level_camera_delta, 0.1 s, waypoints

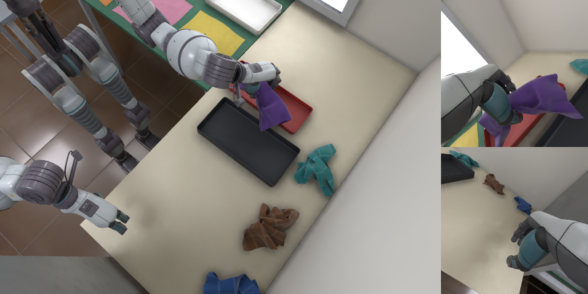R -320 935 124, -1 100 0, 83 1 -56, 39, tips 21 28 153, 30 88 155, 6 88 155. L 152 920 548, 20 98 8, -85 21 -49, 45, tips 20 -22 154, 30 -87 155, 6 -87 154. Base. Camera 1047, 0 94 34, 100 0 0

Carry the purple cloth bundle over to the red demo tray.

R500500500500500500499t500500500i500500500m500500500 L527513539496478507481t502480497i499512498m500505499 B500500500
